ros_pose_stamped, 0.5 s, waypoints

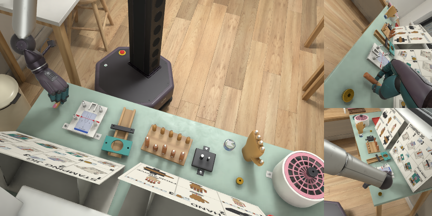R 604 188 39, 25 6 -97, -25 97 0, 3, tips 15 33 124, 16 58 125, 6 44 67, -10 41 59, -21 40 54. Base. Camera 848 812 942, -45 -30 -84, -64 76 7
pose: {position: {x: 0.6043, y: 0.1880, z: 0.0387}, orientation: {x: -0.126, y: 0.984, z: 0.016, w: 0.128}}
gripper: {position: 0.0029}
thumb: {thumb_x: 0.0152, thumb_y: 0.0333, thumb_z: 0.1240}
index: {index_x: 0.0160, index_y: 0.0584, index_z: 0.1254}
middle: {middle_x: 0.0065, middle_y: 0.0441, middle_z: 0.0666}
ring: {ring_x: -0.0095, ring_y: 0.0408, ring_z: 0.0593}
little: {little_x: -0.0211, little_y: 0.0403, little_z: 0.0535}
base: {forward: 0.0000, left: 0.0000, turn_left: 0.000}

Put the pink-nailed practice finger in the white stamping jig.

pose: {position: {x: 0.5745, y: 0.2768, z: 0.0727}, orientation: {x: -0.177, y: 0.976, z: 0.023, w: 0.127}}
gripper: {position: 0.0000}
thumb: {thumb_x: 0.0160, thumb_y: 0.0395, thumb_z: 0.1223}
index: {index_x: 0.0168, index_y: 0.0527, index_z: 0.1236}
middle: {middle_x: 0.0064, middle_y: 0.0440, middle_z: 0.0663}
ring: {ring_x: -0.0097, ring_y: 0.0410, ring_z: 0.0592}
little: {little_x: -0.0207, little_y: 0.0403, little_z: 0.0533}
